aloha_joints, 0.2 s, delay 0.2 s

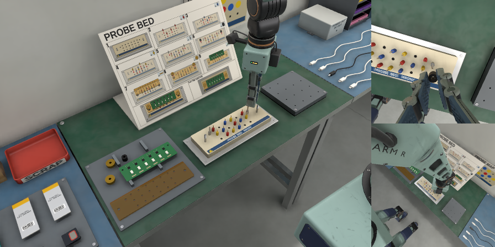R joints 7 38 -2 113 2 30 -46, 472 -66 96, -1 0 -100, 58 -82 -1, 15. Torso joints 426. Base. Camera -8 411 690, 61 -32 -72, -51 -86 -5
[0.125, 0.657, -0.030, 1.973, 0.039, 0.518, -0.799, 0.11, 0.426, 0.000, 0.000, 0.000]

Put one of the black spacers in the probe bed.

[0.157, 0.670, -0.046, 1.980, 0.050, 0.494, -0.790, 0.00, 0.426, 0.000, 0.000, 0.000]
